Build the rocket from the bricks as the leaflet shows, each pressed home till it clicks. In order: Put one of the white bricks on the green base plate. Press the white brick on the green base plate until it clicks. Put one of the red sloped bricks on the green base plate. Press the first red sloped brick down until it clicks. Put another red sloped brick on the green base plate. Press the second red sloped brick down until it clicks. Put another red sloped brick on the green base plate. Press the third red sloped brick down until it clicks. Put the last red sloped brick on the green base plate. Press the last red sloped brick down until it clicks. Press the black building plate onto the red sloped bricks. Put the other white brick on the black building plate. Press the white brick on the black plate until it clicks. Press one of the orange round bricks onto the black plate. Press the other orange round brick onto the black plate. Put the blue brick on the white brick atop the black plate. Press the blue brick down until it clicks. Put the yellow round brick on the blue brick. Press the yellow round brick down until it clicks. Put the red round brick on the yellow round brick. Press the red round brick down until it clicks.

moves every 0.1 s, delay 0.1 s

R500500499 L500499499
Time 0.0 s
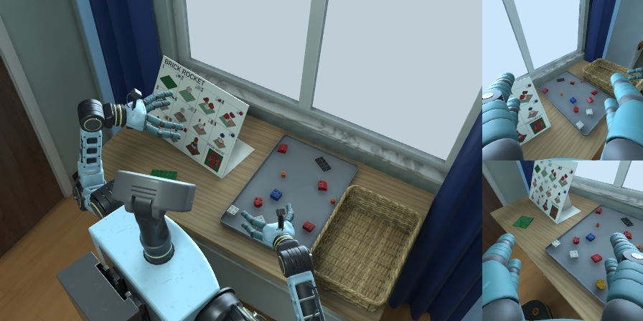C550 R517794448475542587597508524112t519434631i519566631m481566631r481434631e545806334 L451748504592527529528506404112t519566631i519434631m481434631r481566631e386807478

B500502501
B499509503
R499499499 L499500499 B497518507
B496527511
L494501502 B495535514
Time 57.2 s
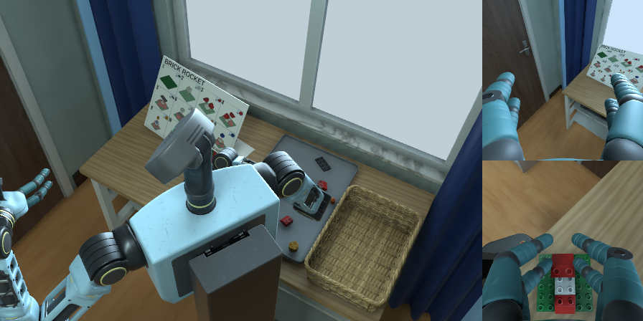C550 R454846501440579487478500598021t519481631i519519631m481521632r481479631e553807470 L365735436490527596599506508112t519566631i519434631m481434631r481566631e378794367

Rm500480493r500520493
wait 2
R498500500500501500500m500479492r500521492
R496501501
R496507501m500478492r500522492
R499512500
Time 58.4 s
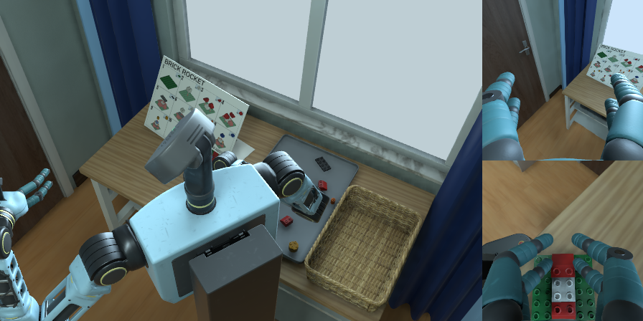C550 R453851502440579487479500598021t519481631i519519631m481521631r481479631e552808469 L365735436490527596599506508112t519566631i519434631m481434631r481566631e378794367

R501504499
Rm500476490
Rm500475490
Rr500525490
hold
Rm500474489
Rt500490500i500509500m500495498r500505498
Rm500510500r500491500
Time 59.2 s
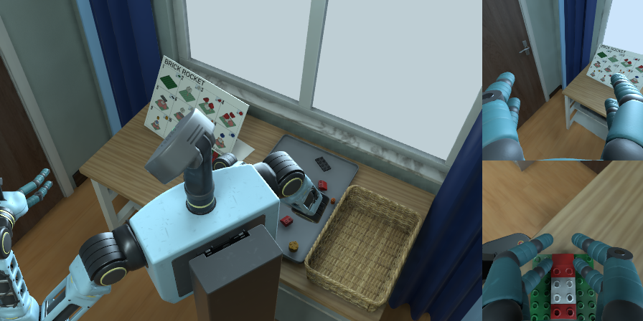C550 R453853502440579487479500598021t519481631i519519631m481521631r481479631e551808469 L365735436490527596599506508112t519566631i519434631m481434631r481566631e378794367

Ri500508500
Rm500510500r500491500
R501500500i500502500m500505500
Rm500499500r500499500
Rr500501500
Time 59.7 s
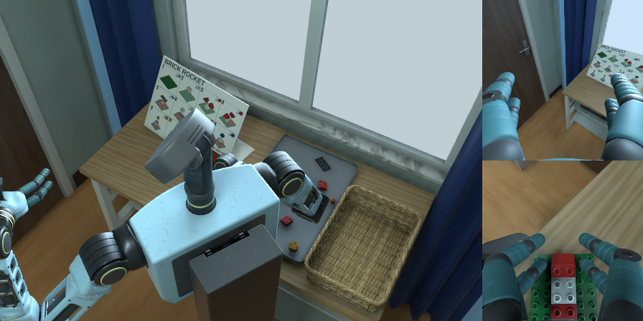C550 R453853502440579487479500598040t519471631i519528631m481531631r481470631e551808469 L365735436490527596599506508112t519566631i519434631m481434631r481566631e378794367

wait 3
R505488500t500512500i500488500m500488500r500512500
R509478501m500487500
R508479501t500512500i500487500m500487500r500513500
R505488500t500506500i500494499m500493499r500507499
Rt500507498i500489496m500489496r500512496
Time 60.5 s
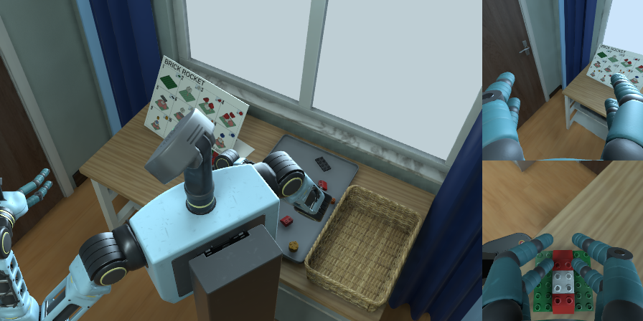C550 R455848502440579487479500598019t519483631i519518631m481518632r481481631e554807469 L365735436490527596599506508112t519566631i519434631m481434631r481566631e378794367

R501499500t500504500i500495500m500495500r500505500
Rt500504500r500504500
Rt500505498i500493497m500492497r500507497
R501500499t500515493i500479489m500478488r500522489
R501501499t500503499i500495498m500494498r500505498
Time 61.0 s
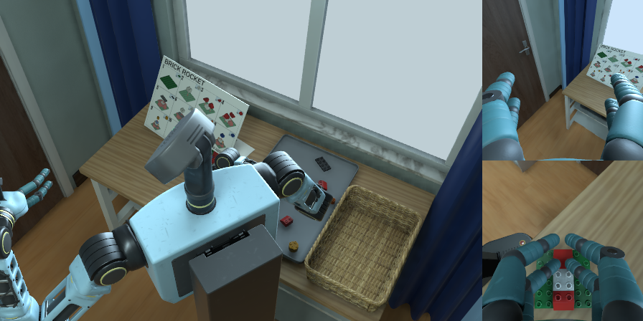C550 R455847502440579487479500598004t519490630i519510630m481510631r481490630e554807470 L365735436490527596599506508112t519566631i519434631m481434631r481566631e378794367

Rt500506498i500490496m500489495r500510496
R501501500t500500501i500498499m500497499r500502499
R501503500t500495502i500506502m500505502r500495502
R501505500t500496502i500506503
R500507499r500496502
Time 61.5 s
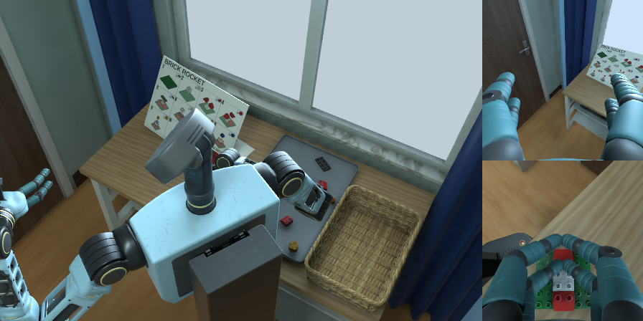C550 R455848502440579487479500598000t519492630i519506629m481507629r481493629e554807470 L365735436490527596599506508112t519566631i519434631m481434631r481566631e378794367

R499508499
R499509499
R498509499t500501500
Rm500502502r500498502
Ri500499500m500503502
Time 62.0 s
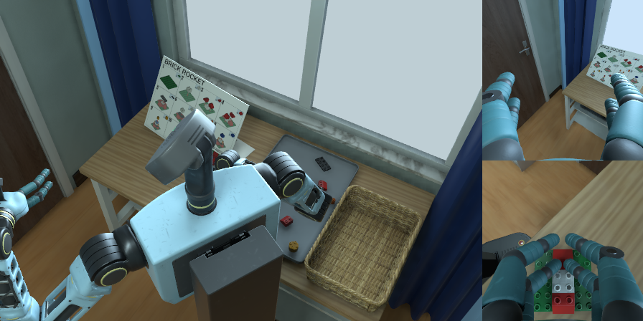C550 R455849502439579487479499598006t519489631i519511631m481509630r481491630e553807469 L366735435490527596599506508112t519566631i519434631m481434631r481566631e378794367

R499503499
R500498499m500503502r500498503
R500497499r500497503
Rm500503502
Rm500501500r500498501
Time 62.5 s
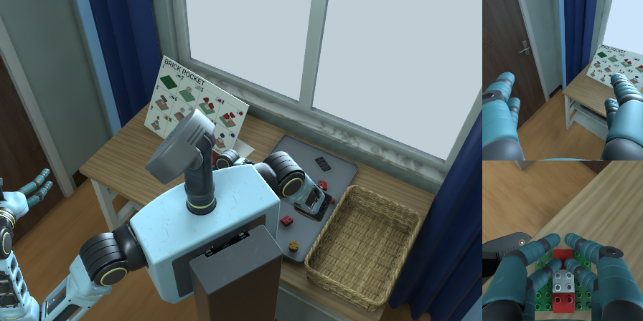C550 R455849502440579487479500598004t519490631i519510631m481511631r481490632e553807469 L365735436490527596599506508112t519566631i519434631m481434631r481566631e378794367

Rm500499499r500500499
Rr500501498
R501499500
R501492500
R501484500
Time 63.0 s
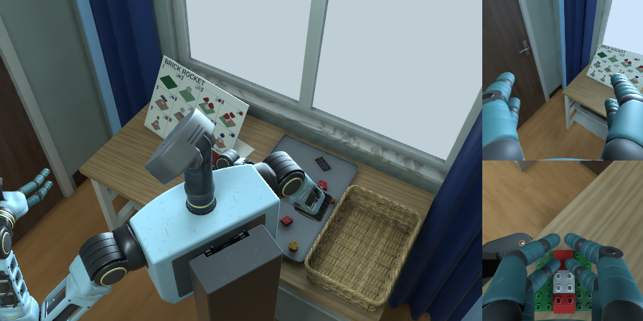C550 R455848502440579487479500598004t519490631i519510631m481511631r481489631e553807469 L365735436490527596599506508112t519566631i519434631m481434631r481566631e378794367

R501475500
R501471500
R501478499
hold
hold
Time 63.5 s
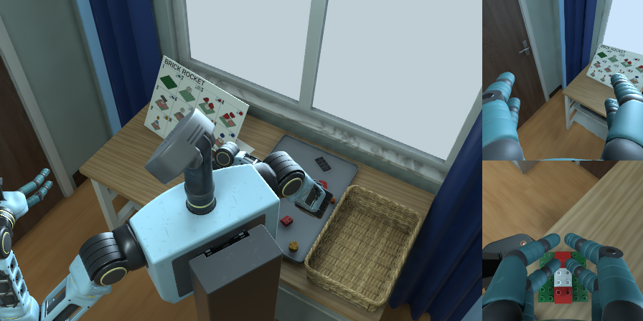C550 R455839502440579487479500598004t519490631i519510631m481510631r481490631e554806472 L365735436490527596599506508112t519566631i519434631m481434631r481566631e378794367

hold
hold
B496499500
B486497500
B471494500
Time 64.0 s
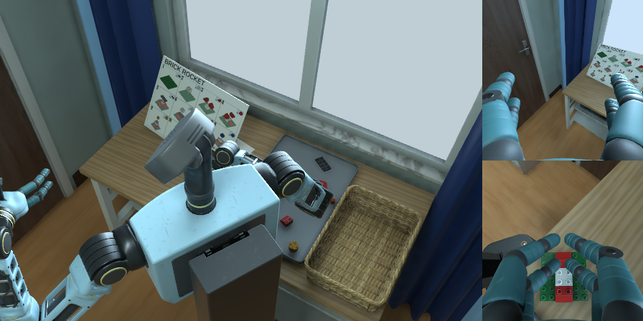C550 R455839502440579487479500598004t519490631i519510631m481510631r481490631e554806471 L366735436490527596599506508112t519566631i519434631m481434631r481566631e378794367

B457492500
B446490500
B442488500
B443488500
B449490500
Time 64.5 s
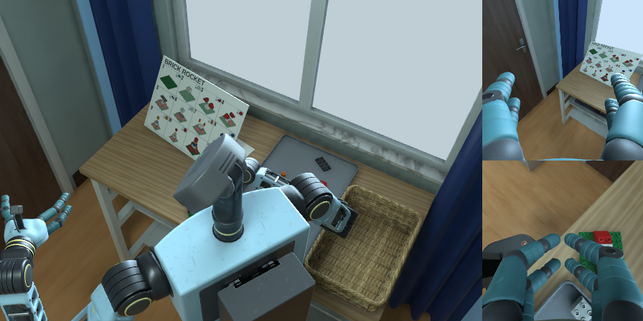C550 R473838482439579487479500598004t519490631i519510631m481510631r481490631e570806454 L384735415490527596599506508112t519566631i519434631m481434631r481566631e393795350

B460492500
B474495500
hold
hold
hold
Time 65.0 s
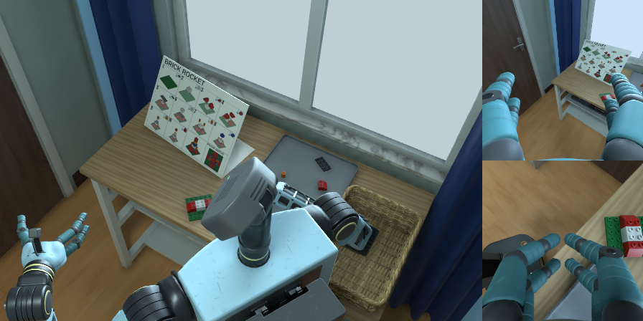C550 R483838470439578487479499598004t519490631i519510631m481510631r481490631e582806441 L394735404490527596599506508112t519566631i519434631m481434631r481566631e405794336

hold
hold
hold
hold
hold
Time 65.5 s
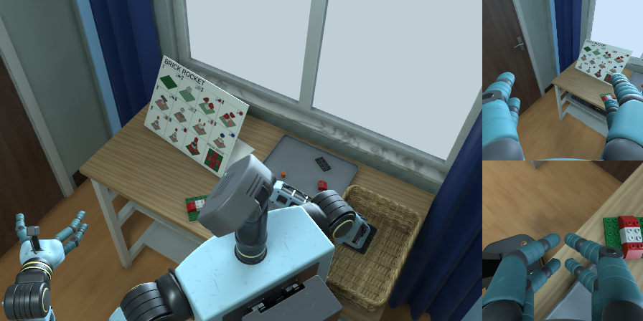C550 R482839471440579487479500598004t519490631i519510631m481510631r481490631e581806441 L393735405490527596599506508112t519566631i519434631m481434631r481566631e405794337

R502500501t500499500i500502500m500501500r500499500
R511500506500501500500t500487500i500513500m500513500r500487500
R523501512500502500500t500481500i500519500m500519500r500481500
R538502522500503499500
R549504528500504499500m500510500r500490500
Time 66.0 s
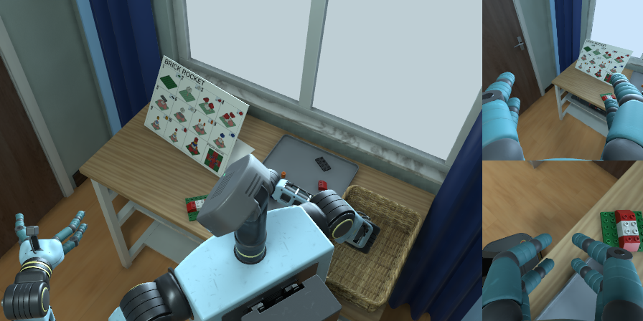C550 R487839474439579488480500598030t519476631i519522632m481523631r481477631e584805441 L393735405490527596599506508112t519566631i519434631m481434631r481566631e405794336

R556504533500504498500
R558505534501504498500
R558504535501504498500
R558504535501505498500
R558503535500505498500
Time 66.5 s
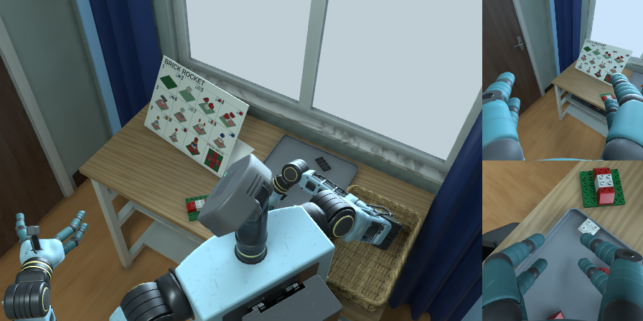C550 R510841488440580492486500599042t519471631i519529631m481529631r481471631e596796439 L393735405490527596599506508112t519566631i519434631m481434631r481566631e405794336

R558503535500505498500
R558503535500505498500
R558503535500505498500
R558502535500505498500
R558502535500505498500
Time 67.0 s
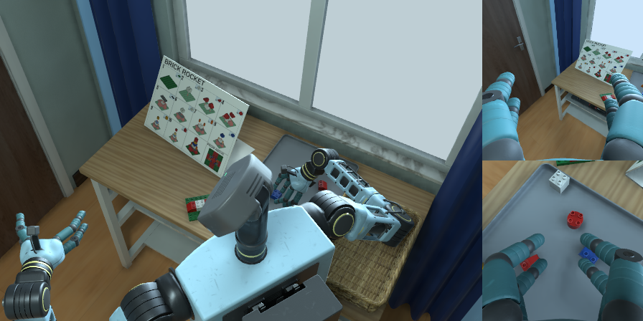C550 R535842504441581496493500600042t519471631i519529631m481529631r481471631e602790439 L393735405490527596599506508112t519566631i519434631m481434631r481566631e405794336

R558502535501505498500
R558502534501505498500
R557501534500505498500
R554502532500505498500
R544505526
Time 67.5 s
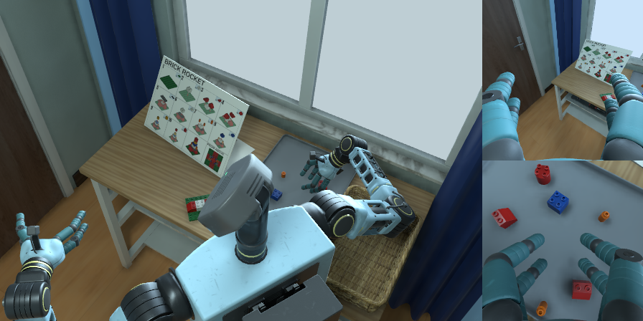C550 R560843519442582500501500600042t519471631i519529631m481529631r481471631e603787443 L393735405490527596599506508112t519566631i519434631m481434631r481566631e405794336

R532510518500503498500
R517509509
R507505503
R502501500
R501500499501500499500
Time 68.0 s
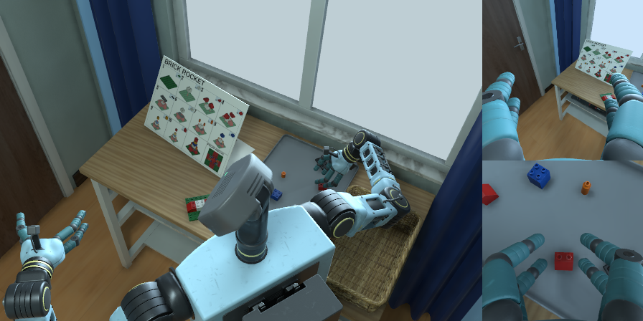C550 R570846526444583501504501600042t519471631i519529631m481529631r481471631e601786450 L393735405490527596599506508112t519566631i519434631m481434631r481566631e405794336

hold
R500499499
hold
R500500499
R499508500500502500500
R498516500500504500500
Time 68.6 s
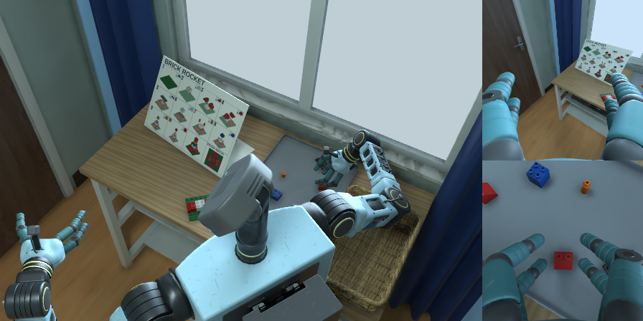C550 R570846526444583502504500600042t519471631i519529631m481529631r481471631e601785449 L393735405490527596599506508112t519566631i519434631m481434631r481566631e405794336

R498521500
R499520500
R500514500
hold
hold
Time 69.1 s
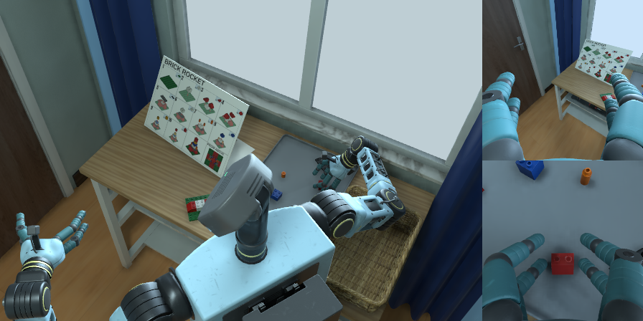C550 R570853526444583504507500600042t519471631i519529631m481529631r481471631e598788450 L393735405490527596599506508112t519566631i519434631m481434631r481566631e405794336

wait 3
R500499499
hold
R499498498
hold
R500499499
hold
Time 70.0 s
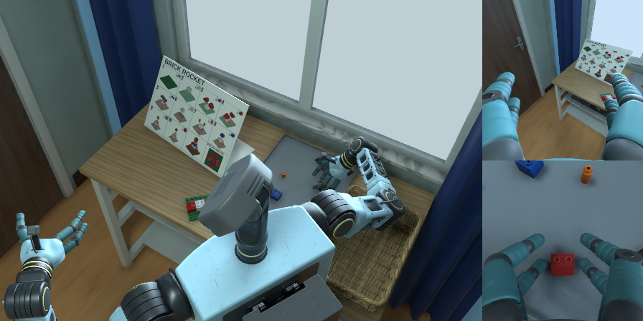C550 R569854526444583504507500600042t519471631i519529631m481529631r481471631e598789450 L393735405490527596599506508112t519566631i519434631m481434631r481566631e405794336

hold
Rt500506500i500494500m500495500r500506500
Rt500510500r500510500
Rt500505500m500495500r500505500
Rt500505500i500494500m500495500r500505500
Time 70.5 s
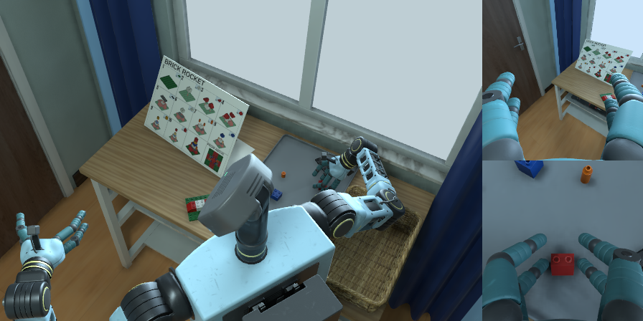C550 R569854526444583504507500600034t519475631i519526631m481526631r481475631e598789450 L393735405490527596599506508112t519566631i519434631m481434631r481566631e405794336

Rt500503500i500495500m500495500r500503500
Rt500501500i500499500m500499500r500501500
Rt500504499i500494498m500493498r500508498
Rt500508497i500487495m500486495r500515495
Rt500510496i500485494m500483494r500517494
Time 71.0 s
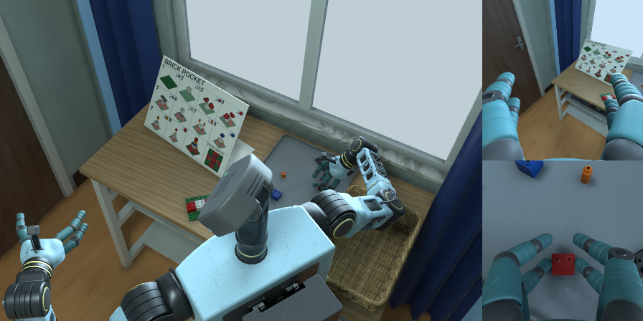C550 R569854526444583504507500600021t519481631i519519631m481523631r481479631e598789450 L393735405490527596599506508112t519566631i519434631m481434631r481566631e405794336

Rt500506498i500490496m500485495r500515495
Rt500494502i500508503m500496500r500502500
hold
Rm500495500r500503500
Rm500494500
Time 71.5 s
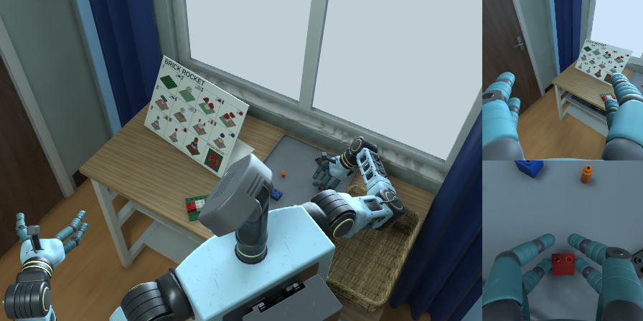C550 R569854526444583504507500600017t519482630i519516630m481523632r481478632e598789450 L393735405490527596599506508112t519566631i519434631m481434631r481566631e405794336

R500497499m500493500r500505500
R499487498m500493499r500506499
R495476497500502500500m500492498
R479471493500507500500r500507498
R461474489500514500500m500492497r500508497
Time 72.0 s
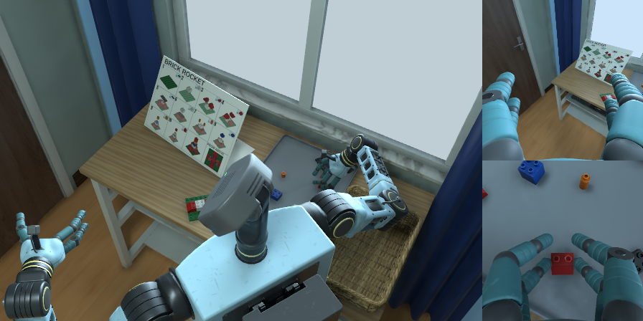C550 R569849526445583505509500600021t519481631i519519631m481521632r481478632e600788449 L393735405490527596599506508112t519566631i519434631m481434631r481566631e405794336

R445484485500519501500m500492497r500509497
R437491483500521501500m500491497
R434496482500522501500r500510497
R433498482500523501500m500490497
R432499481501523502500r500511497
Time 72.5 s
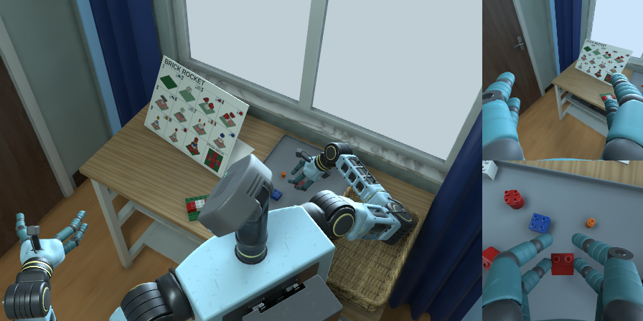C550 R545844520449584520536500593022t519481631i519519631m481521632r481478632e603790440 L393735405490527596599506508112t519566631i519434631m481434631r481566631e405794336

R432499482501523502500m500489497
R432499481501523501500r500512496
R433498482501523501500m500489496
R433498482501523501500m500488496r500513496
R433498482501523501500r500513496
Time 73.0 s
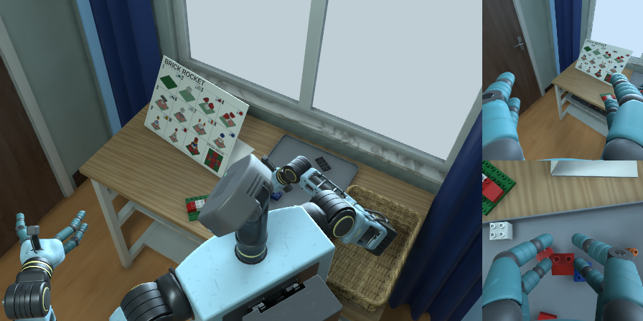C550 R516844513459583536566500575022t519481631i519519631m481521632r481479631e593800437 L393735405490527596599506508112t519566631i519434631m481434631r481566631e405794336

R433498482501523501500m500487496
R433498481500524501500r500514496
R433498481500524501500m500486495
R434498481500523500500r500515495
R435499481501523500500m500485495e428506496
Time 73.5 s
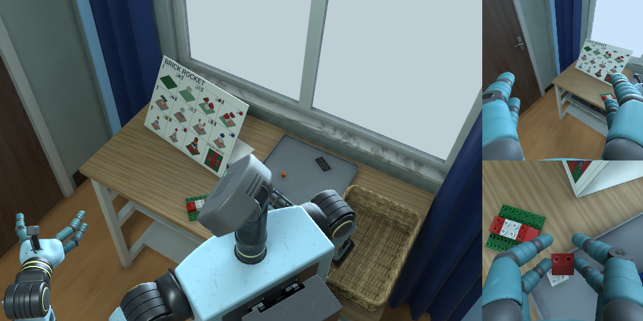C550 R487843506473583548588501548022t519481631i519519631m481521632r481479632e566813435 L393735405490527596599506509112t519566631i519434631m481434631r481566631e405794336

R438500482501522500500r500516495e432499497 L502499499
R450503485501517500500m500485495
R465507489501512500500m500484495
R482507493r500517494
Rm500483494
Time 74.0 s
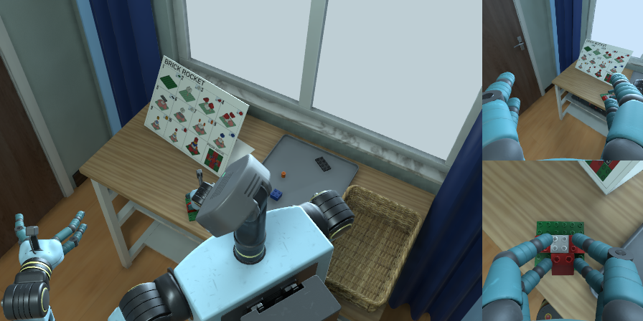C550 R466844500487583554597500524022t519481631i519519631m481521631r481479632e539814433 L393735405490527596599506508112t519566631i519434631m481434631r481566631e405794336

Rr500518494
hold
Rm500482494r500519494
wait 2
R502501500m500481493r500520493
R503501501
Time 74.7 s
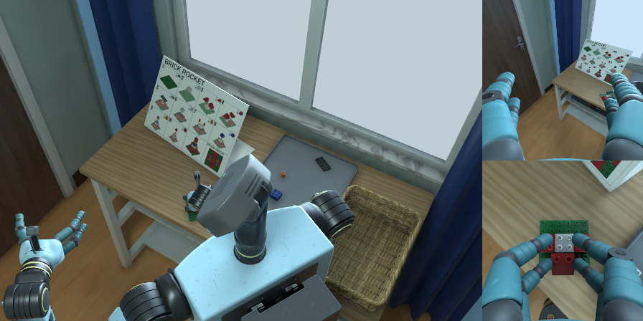C550 R464845499488583555598500522022t519481631i519519631m481521631r481479632e537814433 L393735405490527596599506508112t519566631i519434631m481434631r481566631e405794336

Rm500480493
Rr500521493
hold
R501500499500501500500m500479492r500521492
hold
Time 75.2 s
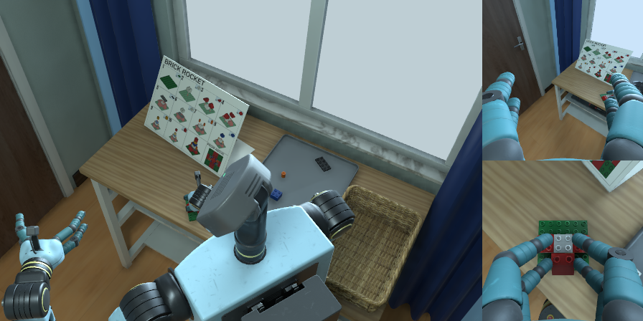C550 R464846499488583555598500522022t519481631i519519631m481521631r481479632e537814433 L393735405490527596599506508112t519566631i519434631m481434631r481566631e405794336

R501501499m500478492r500522491
R502502500
R502506500
R502510500m500477491r500523491
R501512500
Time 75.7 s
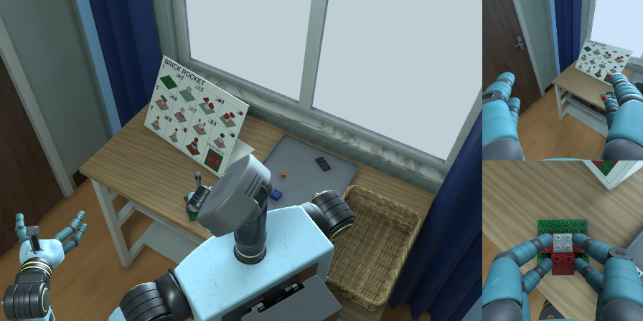C550 R465847499488583555598500521022t519481631i519519631m481521631r481479632e537814432 L393735405490527596599506508112t519566631i519434631m481434631r481566631e405794336

R501512500m500476491
R501510500
R501507501r500524490
R501505501m500475490
R501504501
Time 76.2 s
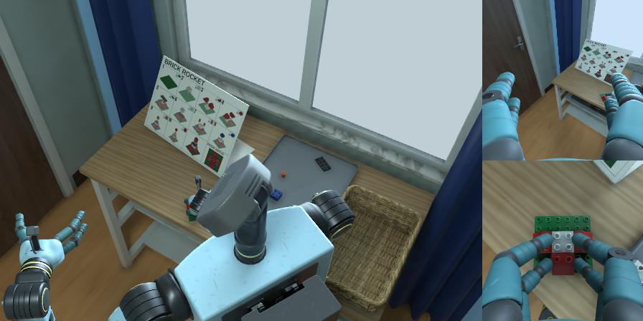C550 R464852500488583555598500521022t519481631i519519631m481521631r481479632e537814432 L393735405490527596599506508112t519566631i519434631m481434631r481566631e405794336

R501503500
Rm500474489r500525489
hold
hold
Rt500491500i500510500m500509500r500490500
Rm500510500r500491500
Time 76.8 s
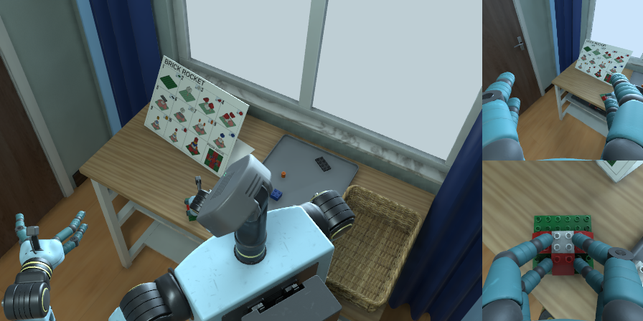C550 R464853500488583555598500521022t519481631i519519631m481521631r481480631e537814432 L393735405490527596599506508112t519566631i519434631m481434631r481566631e405794336

Ri500508500r500490500
Rm500507500r500492500
Rm500501500r500498500
Rm500499500r500501500
Rm500498500
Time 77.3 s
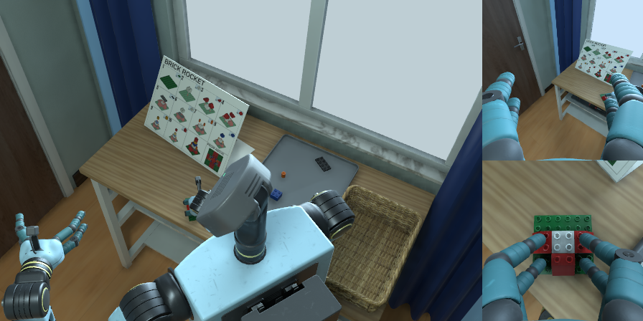C550 R464853500488583555598500521040t519472631i519528631m481530631r481470631e537814432 L393735405490527596599506508112t519566631i519434631m481434631r481566631e405794336

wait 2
R501489503t500511500i500488500m500488499r500512499
R500480505m500487499
R500480505t500511500i500488500m500487500r500513500
Rt500510500i500489500m500488500r500512500
Rt500506498i500491497m500491497r500509497
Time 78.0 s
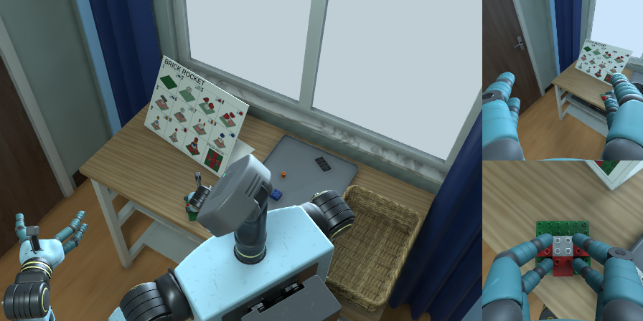C550 R464848501488583555598500521019t519482631i519518631m481518631r481481631e537813433 L393735405490527596599506508112t519566631i519434631m481434631r481566631e405794336

Rt500503500i500496500m500496500r500504500
Rt500505498i500491497m500491497r500509497
Rt500513495i500481491m500481491r500519491
R501500500t500501500i500497499m500497499r500503499
R501501500t500506498i500489495m500489495r500511495
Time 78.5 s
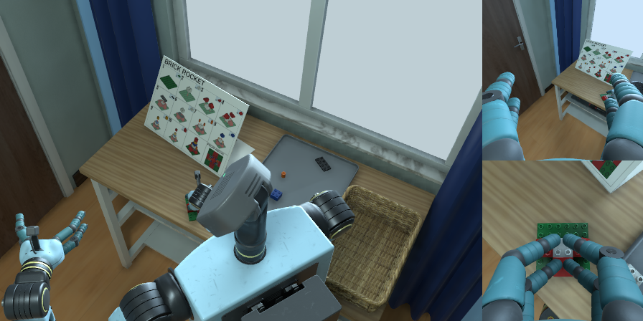C550 R464847501488583555598500521000t519492629i519505628m481506629r481494629e536813433 L393735405490527596599506508112t519566631i519434631m481434631r481566631e405794336

Rt500497502i500503502m500503502r500497502
R501501499t500499501i500501501m500500501r500499501
R501503499r500500501
R501505499t500499501i500504502m500503501r500497501
R502507499m500503501e503500503
